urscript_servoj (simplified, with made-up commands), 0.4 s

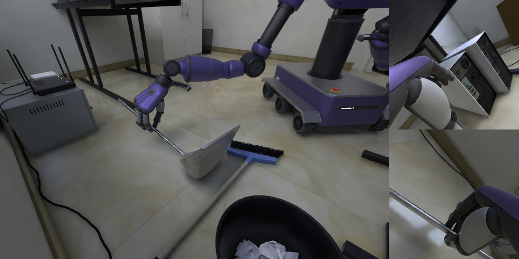R joints 26 20 79 78 19 -60 -42, 309 -1140 114, -14 -15 -98, 72 -69 0, 12, tips 26 61 217, 41 100 219, 10 100 219, -17 76 98, -39 74 89. L joints 19 0 -62 130 123 83 -137, 563 -39 384, 42 0 -91, -91 0 -42, 168, tips 26 18 216, 37 -182 218, 7 -183 219, -22 -184 213, -49 -181 180. Torso joints 26. Camera 1179 -926 656, -83 3 -55, 5 100 -2
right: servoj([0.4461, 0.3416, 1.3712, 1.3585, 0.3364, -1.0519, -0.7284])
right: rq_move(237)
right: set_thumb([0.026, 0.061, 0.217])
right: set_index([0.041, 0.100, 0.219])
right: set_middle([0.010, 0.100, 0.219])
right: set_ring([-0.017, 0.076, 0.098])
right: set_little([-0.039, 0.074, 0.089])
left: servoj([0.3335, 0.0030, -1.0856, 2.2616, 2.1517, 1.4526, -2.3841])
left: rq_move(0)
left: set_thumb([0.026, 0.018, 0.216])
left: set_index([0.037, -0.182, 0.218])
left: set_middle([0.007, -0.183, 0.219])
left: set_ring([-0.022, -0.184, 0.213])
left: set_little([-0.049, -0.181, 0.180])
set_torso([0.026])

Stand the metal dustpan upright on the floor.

right: servoj([0.4369, 0.4234, 1.2958, 1.3582, 0.3183, -1.0438, -0.8019])
right: rq_move(255)
right: set_thumb([0.030, 0.093, 0.206])
right: set_index([0.038, 0.083, 0.213])
right: set_middle([0.010, 0.084, 0.212])
right: set_ring([-0.018, 0.076, 0.097])
right: set_little([-0.038, 0.074, 0.089])
left: servoj([0.3325, 0.0044, -1.0848, 2.2605, 2.1535, 1.4514, -2.3824])
